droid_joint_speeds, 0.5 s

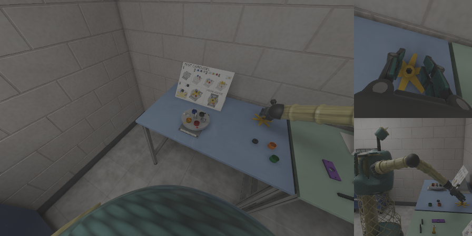R joints 113 42 37 96 42 41 101, 939 -365 863, 72 -17 -67, -23 -97 -1, 48. Torso joints 616. Camera 126 26 1466, 66 24 -71, 34 -94 0

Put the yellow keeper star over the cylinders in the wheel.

[-0.09, -0.01, 0.02, -0.04, -0.08, -0.01, 0.06, 0.52, 0.000]
